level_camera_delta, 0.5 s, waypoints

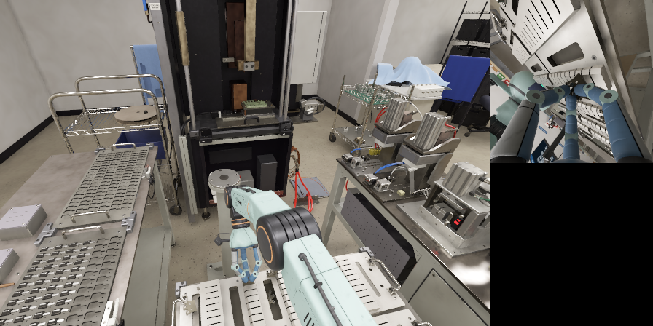R 10 695 424, 14 70 -69, 77 36 52, 8, tips 0 -11 147, 12 8 146, -9 5 146. Base. Camera 1550, 0 54 84, 100 0 0

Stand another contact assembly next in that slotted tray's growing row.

R506491498500500500492t500504498i496497498m504497498
